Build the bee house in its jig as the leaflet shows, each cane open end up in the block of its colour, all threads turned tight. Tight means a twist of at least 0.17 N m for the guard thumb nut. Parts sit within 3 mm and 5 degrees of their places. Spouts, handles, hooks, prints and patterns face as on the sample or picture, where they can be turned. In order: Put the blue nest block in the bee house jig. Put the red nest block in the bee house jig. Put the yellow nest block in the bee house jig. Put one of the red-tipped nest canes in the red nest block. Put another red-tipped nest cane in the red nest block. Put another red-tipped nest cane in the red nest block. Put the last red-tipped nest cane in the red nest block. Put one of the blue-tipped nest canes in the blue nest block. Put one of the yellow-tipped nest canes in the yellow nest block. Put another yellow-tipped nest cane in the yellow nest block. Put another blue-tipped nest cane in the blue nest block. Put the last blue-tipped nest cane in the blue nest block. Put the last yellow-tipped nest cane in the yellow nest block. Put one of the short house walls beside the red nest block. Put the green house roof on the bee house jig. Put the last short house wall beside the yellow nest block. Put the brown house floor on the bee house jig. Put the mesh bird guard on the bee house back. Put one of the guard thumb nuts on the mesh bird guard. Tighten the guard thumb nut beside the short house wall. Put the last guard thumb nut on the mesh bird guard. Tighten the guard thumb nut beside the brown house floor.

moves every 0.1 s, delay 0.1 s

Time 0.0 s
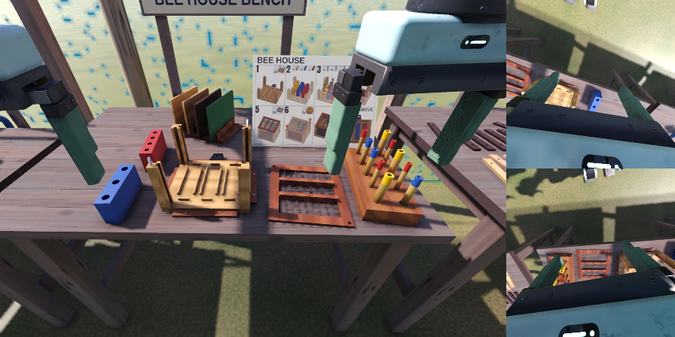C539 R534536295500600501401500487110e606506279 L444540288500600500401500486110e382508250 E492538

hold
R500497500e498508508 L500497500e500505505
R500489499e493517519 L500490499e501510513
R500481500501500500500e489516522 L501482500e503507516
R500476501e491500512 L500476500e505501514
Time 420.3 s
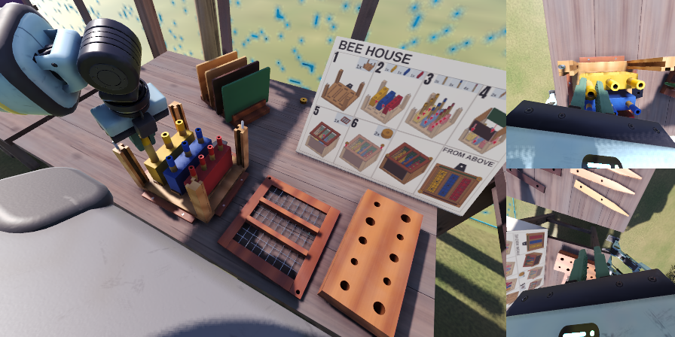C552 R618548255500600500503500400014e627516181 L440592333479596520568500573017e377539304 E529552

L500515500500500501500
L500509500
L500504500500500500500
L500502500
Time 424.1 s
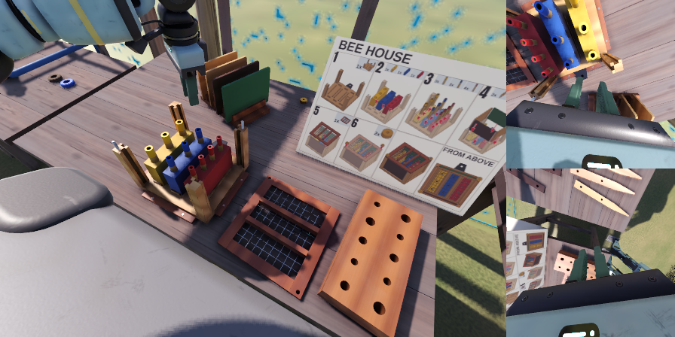C552 R618548255500600501503501400014e627516181 L464579362495600500446497584029e403531322 E529552

L511501514500483497500
L510500512501485497500
L508500509501489497500
L504500505500494498500
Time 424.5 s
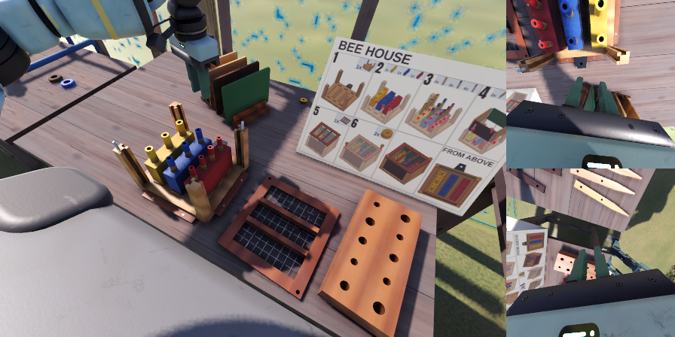C552 R618548255500600500503500400014e627516181 L468579367499600499429499570029e406531324 E529552

hold
hold
hold
B502502498
B508508492
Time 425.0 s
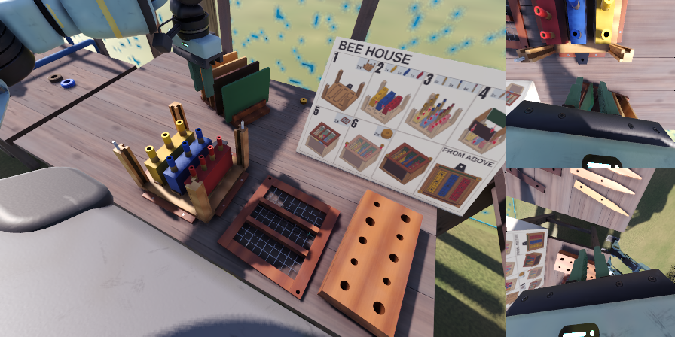C552 R618548255500600500503500400014e627516181 L470579368500600499425501566029e407531324 E529552

B515516483
B522523476
B527528472
B528529470
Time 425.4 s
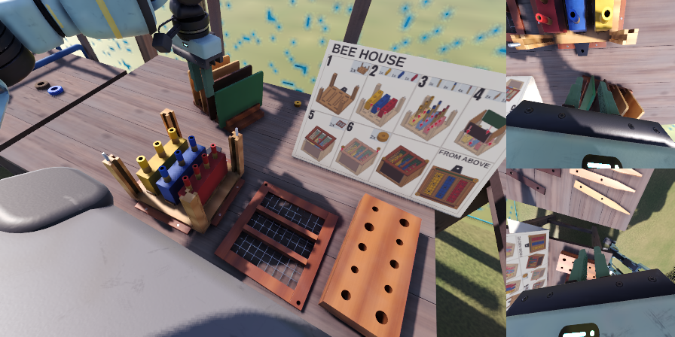C552 R618548255500600501503501400014e627516182 L470579368500600500425501566029e407531324 E529551

B526527471
B522522476
B515515484
B507507493
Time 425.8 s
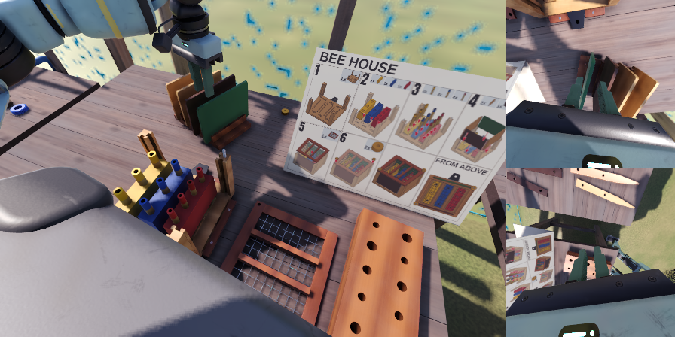C552 R618548255500600500503500400014e627516181 L470579368500600499425501566029e408531324 E529552

hold
hold
hold
hold
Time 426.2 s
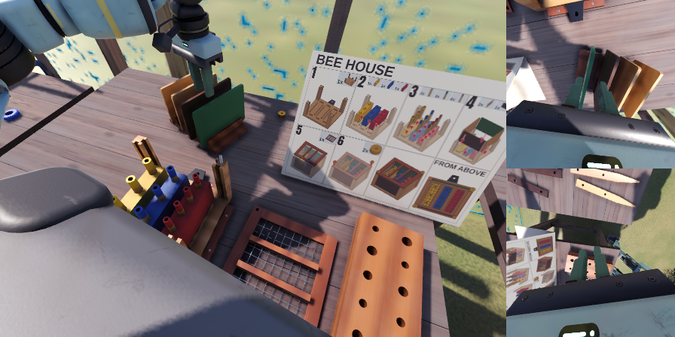C552 R618548255500600501503501400014e627516182 L470579368500600499425501566029e407531324 E529551

hold
hold
hold
L493500508500500500489
